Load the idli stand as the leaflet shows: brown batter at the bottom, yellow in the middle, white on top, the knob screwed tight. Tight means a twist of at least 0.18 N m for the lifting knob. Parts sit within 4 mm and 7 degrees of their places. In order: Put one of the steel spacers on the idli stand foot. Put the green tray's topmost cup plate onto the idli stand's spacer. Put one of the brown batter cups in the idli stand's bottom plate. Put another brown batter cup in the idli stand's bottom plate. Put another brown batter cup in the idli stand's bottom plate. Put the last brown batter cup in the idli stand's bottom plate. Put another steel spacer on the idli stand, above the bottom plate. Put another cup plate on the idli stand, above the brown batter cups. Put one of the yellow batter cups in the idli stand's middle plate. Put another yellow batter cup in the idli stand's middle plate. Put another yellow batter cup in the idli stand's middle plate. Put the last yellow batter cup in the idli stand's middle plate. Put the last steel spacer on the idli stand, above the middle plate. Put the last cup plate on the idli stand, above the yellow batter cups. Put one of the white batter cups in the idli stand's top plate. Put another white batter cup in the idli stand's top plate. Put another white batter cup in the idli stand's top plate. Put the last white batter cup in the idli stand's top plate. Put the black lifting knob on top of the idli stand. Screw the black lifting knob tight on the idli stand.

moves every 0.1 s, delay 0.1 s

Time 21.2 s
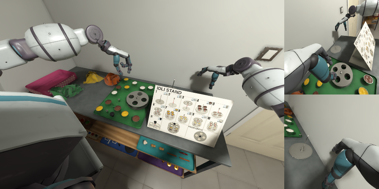C543 R625605405495598520474479594119t521486652i530630654m506630654e619562260 L471577391512597477415498447017t521469653i523416655m509446592e351532321 E542543

L471550510497503498500
L471549509497503498500e498505497
L471549509497503498500
L472550509498503498500
L474551509498503499500
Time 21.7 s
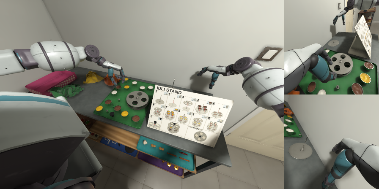C543 R625605405495598520474479594119t521486652i530630654m506630654e619562260 L454604396515594470412499453018t521469653i523415655m509446593e349533319 E542543

L478550507498503499500
L484547506498502499500
L491541503
L496535501
L498526500
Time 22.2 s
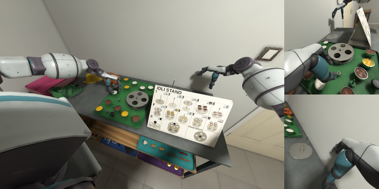C543 R625605405495598520474479594119t521486652i530630654m506630654e619562260 L445628399516592466410500457018t521469653i523415655m509446593e352535324 E542543

L499519500
L500510500
L500504500
hold
L500500500
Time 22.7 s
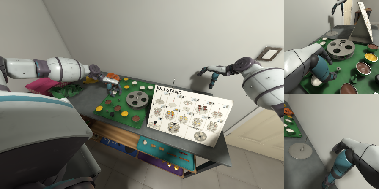C543 R625605405495598520474479594119t521486652i530630654m506630654e619562260 L444636399516593466410500457018t521469653i523415655m509446593e354535326 E542543

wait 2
L504504495
L507507490
L509510486
L509511487
R500500500 L507514490
